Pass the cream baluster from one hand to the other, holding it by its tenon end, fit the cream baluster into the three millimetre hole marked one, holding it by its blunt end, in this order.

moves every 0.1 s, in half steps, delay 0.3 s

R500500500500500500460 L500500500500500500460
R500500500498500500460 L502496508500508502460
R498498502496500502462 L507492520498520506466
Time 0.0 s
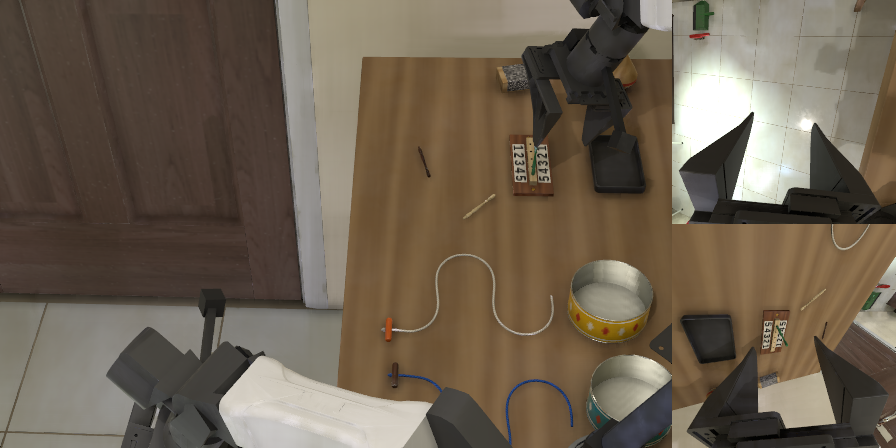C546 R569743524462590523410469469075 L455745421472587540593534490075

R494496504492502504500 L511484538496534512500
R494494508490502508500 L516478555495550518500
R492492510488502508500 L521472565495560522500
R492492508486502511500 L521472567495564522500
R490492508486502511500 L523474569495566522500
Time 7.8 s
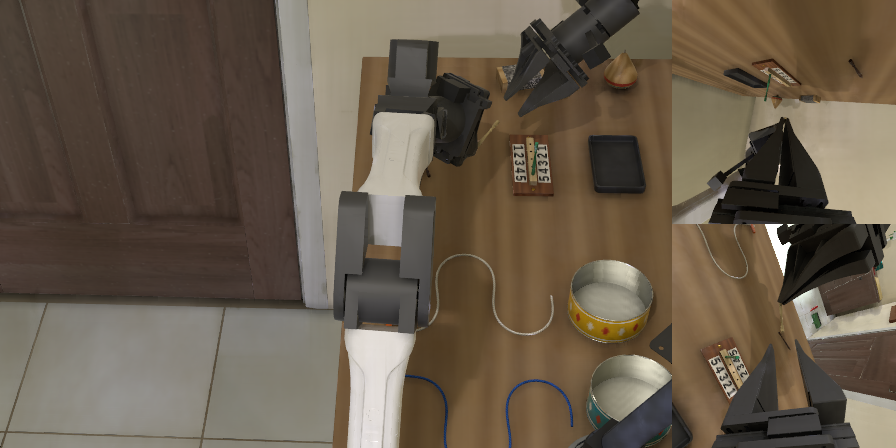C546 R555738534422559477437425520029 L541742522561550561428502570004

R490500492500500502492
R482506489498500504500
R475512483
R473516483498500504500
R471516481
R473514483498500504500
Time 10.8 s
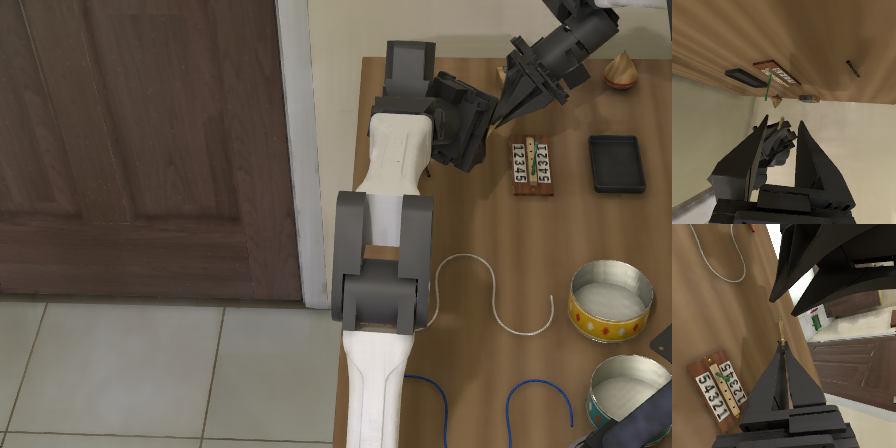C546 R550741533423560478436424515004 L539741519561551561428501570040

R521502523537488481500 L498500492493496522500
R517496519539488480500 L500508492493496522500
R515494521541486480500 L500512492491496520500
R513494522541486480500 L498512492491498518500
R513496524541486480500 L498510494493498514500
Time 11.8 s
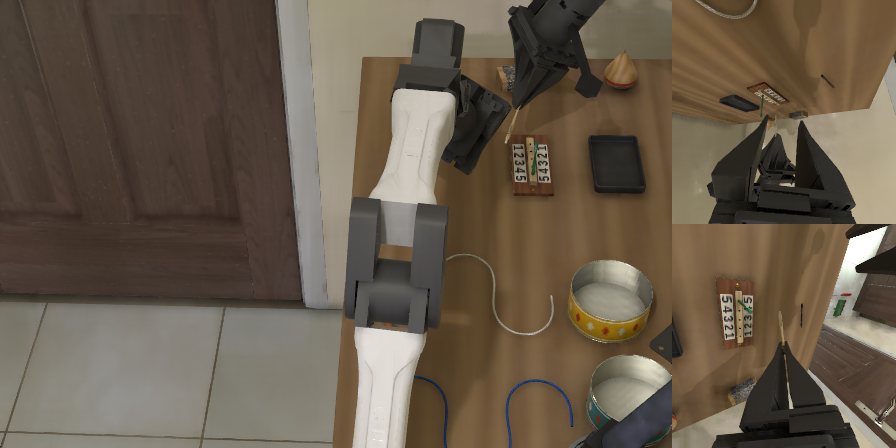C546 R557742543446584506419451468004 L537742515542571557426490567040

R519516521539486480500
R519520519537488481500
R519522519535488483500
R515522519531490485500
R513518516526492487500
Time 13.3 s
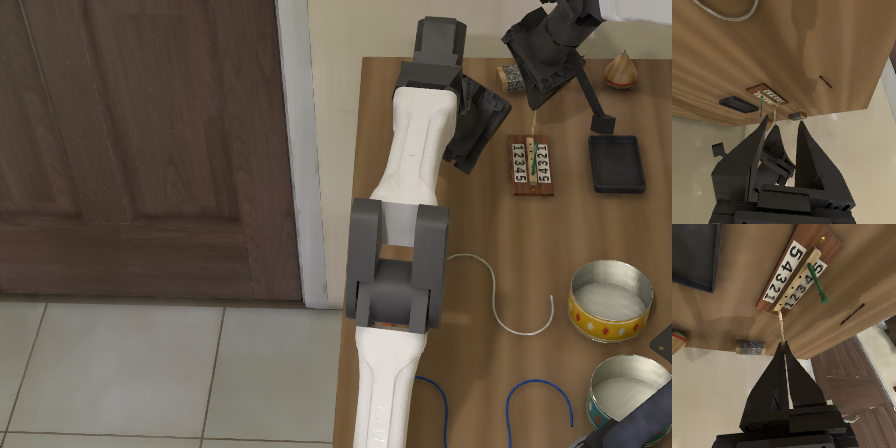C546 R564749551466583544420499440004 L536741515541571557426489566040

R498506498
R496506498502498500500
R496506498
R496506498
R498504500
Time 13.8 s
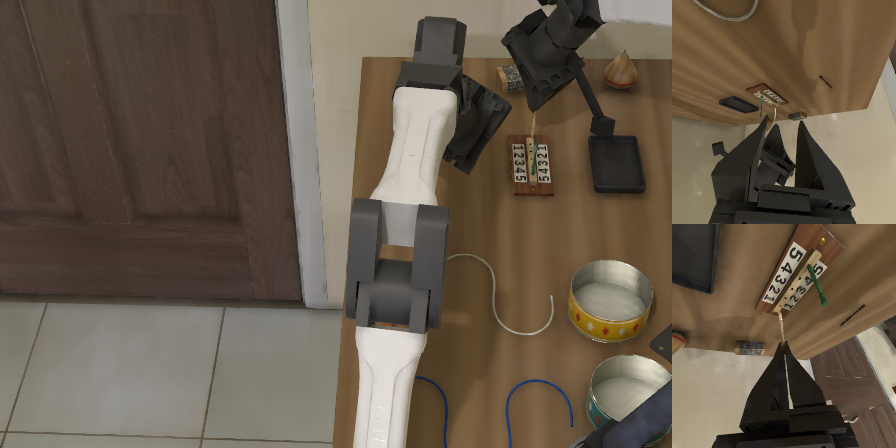C546 R564750551466583544420499440004 L536741515541571557426489566040

hold
hold
R500508500
R500512500
R500516498
R502514500500500498500
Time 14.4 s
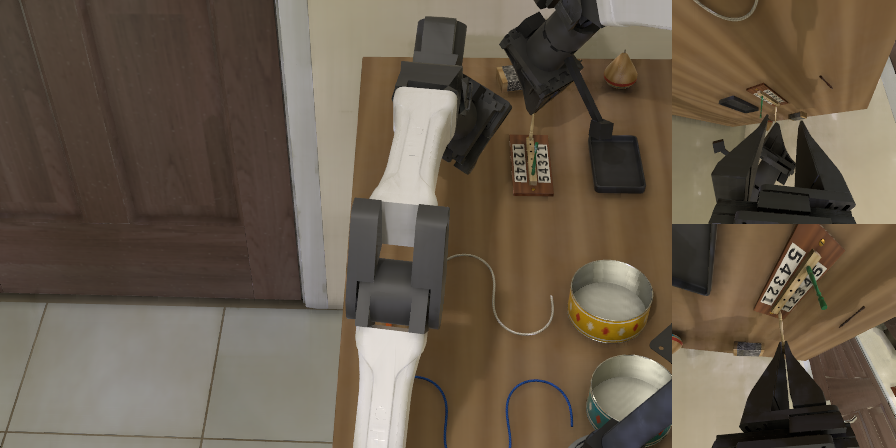C546 R563751551466583544420499440004 L536741515541571557426489566040

R498514498
R500514500
R500514498
R500514498
hold
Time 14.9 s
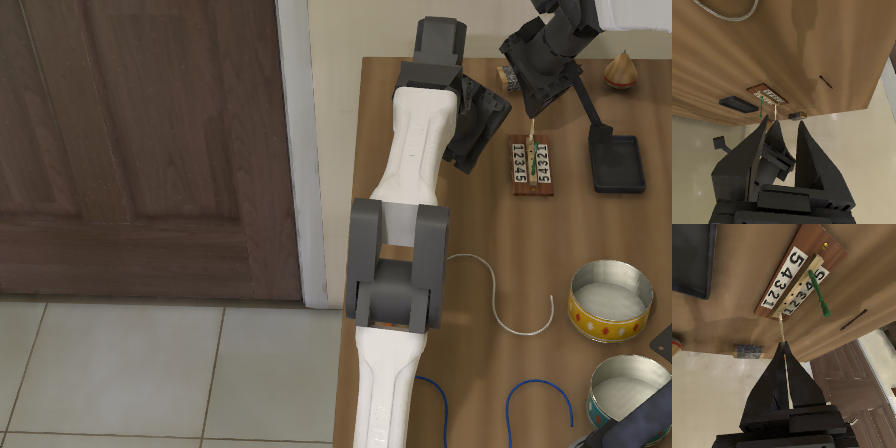C546 R563753551466583544420499440004 L536741515541571557426489566040

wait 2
R504514494496500498500
R506520490494500496500
R507526484492500494500
R513532479488500492500
R517538473486500491500
R517540469484500491500
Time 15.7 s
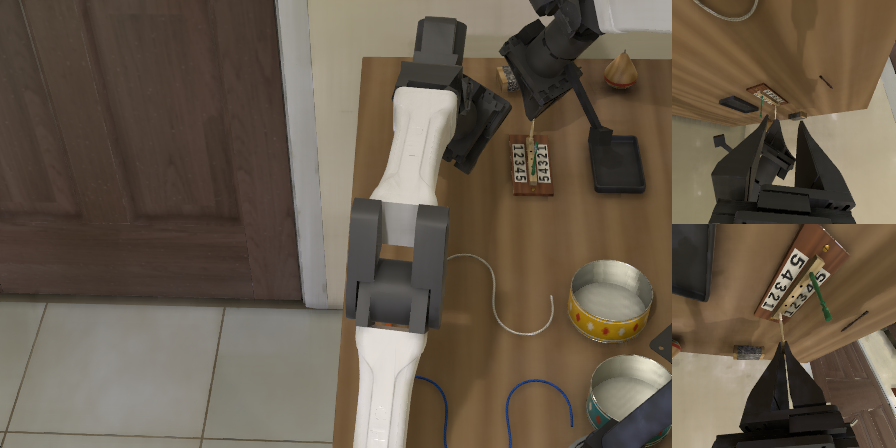C546 R563754551466583544420499440004 L536741515541571557426489566040

R521540467484500491500
R517540467
R513532473488500492500
R511524484492500494500
R506514490494500496500
R502508496498500498500
R500502502500500500500
R496498504502500502500
hold
hold
R498498504502500502536
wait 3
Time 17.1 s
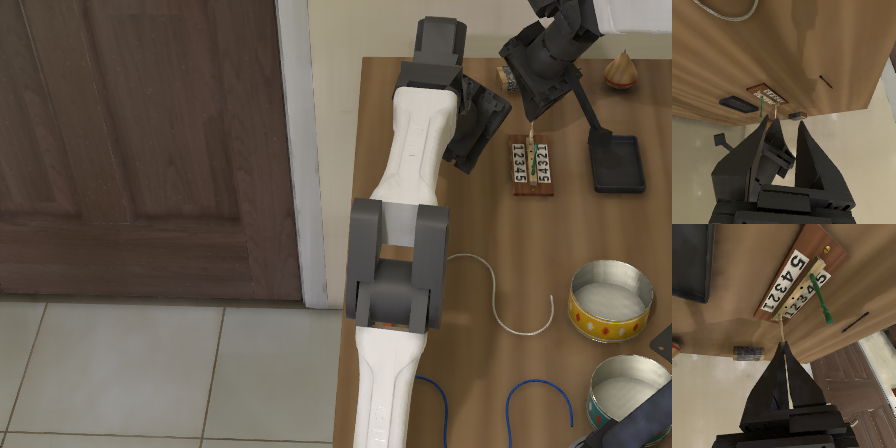C546 R564754551466583544420499440013 L536741515541571557426489566040

R496496504
R498484502
R500466498
R502446490
R509432486
R515428475
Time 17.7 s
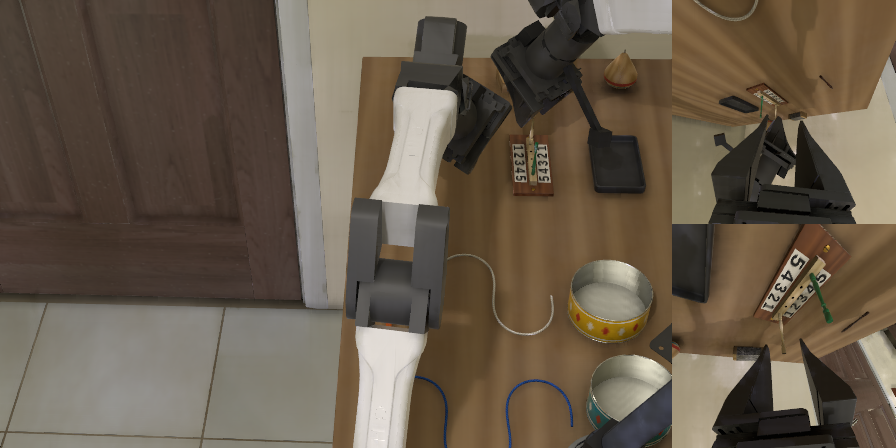C546 R564754551466583544420499440040 L536741515541571557426489566040

R519432467
R519448469
R513464475
R507478486
hold
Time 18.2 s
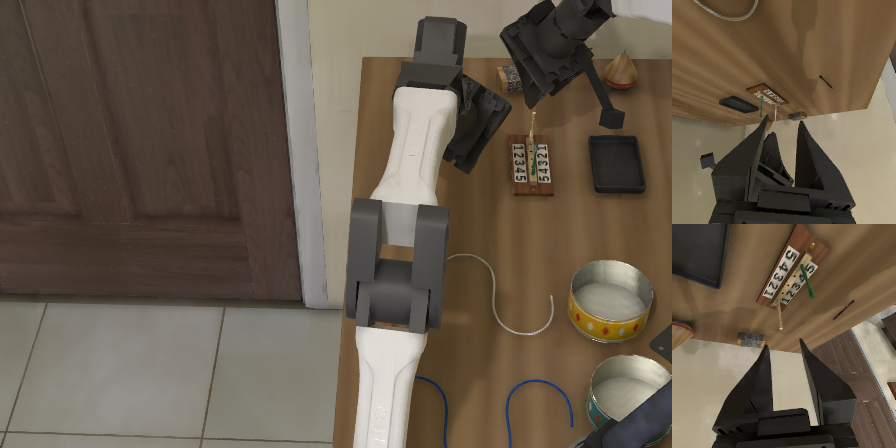C546 R566742547465582545420499440040 L536741515541571557426489566040

hold
hold
hold
hold
hold
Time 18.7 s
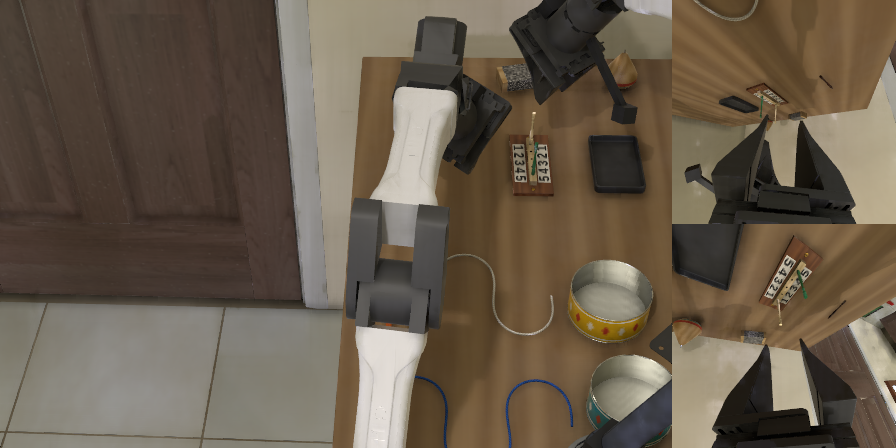C546 R568738544466583545420499440040 L536741515541571557426489566040

hold
hold
hold
hold
hold
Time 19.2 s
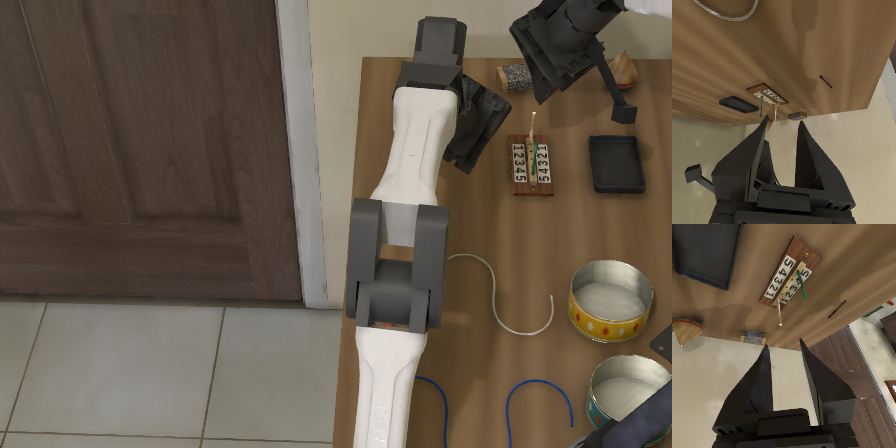C546 R568738544466583545420499440040 L536741515541571557426489566040

hold
hold
hold
hold
hold
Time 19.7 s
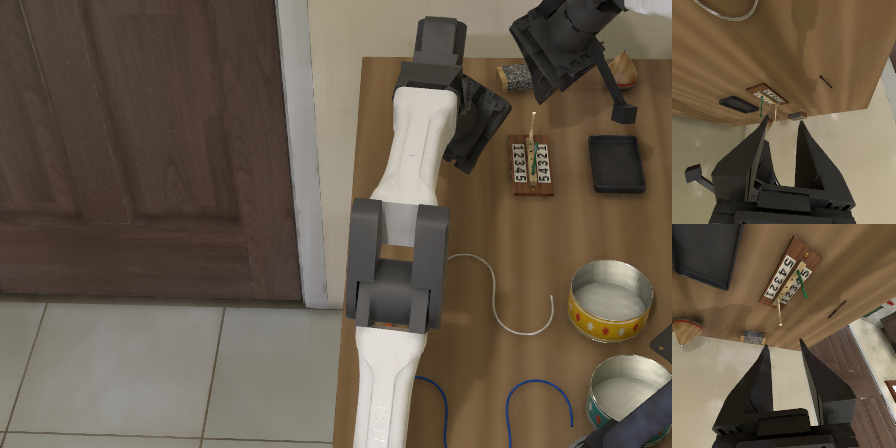C546 R568738544466583545420499440040 L536741515541571557426489566040

done
